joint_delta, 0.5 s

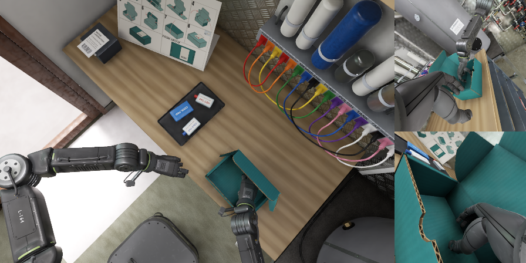R joints 58 21 -77 79 29 -44 42, 625 4 24, 20 8 -98, 85 47 22, 38, tips 13 14 104, 20 65 106, 5 64 105, -8 33 56, -18 33 50. L joints 71 76 -80 118 98 -35 -30, 480 215 156, 22 -15 -96, -47 85 -24, 40, tips 12 -13 104, 20 -66 105, 5 -65 105, -8 -34 55, -18 -32 50. Torso joints 707. Base. Camera 483 118 1059, 16 15 -98, 70 -72 0

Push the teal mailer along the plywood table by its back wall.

R500500500500500500500501t500500500i500500500m501501500r500500500l500500500 L500500500501500500500499t500500500i500499500m500500500l500500499 B521500500
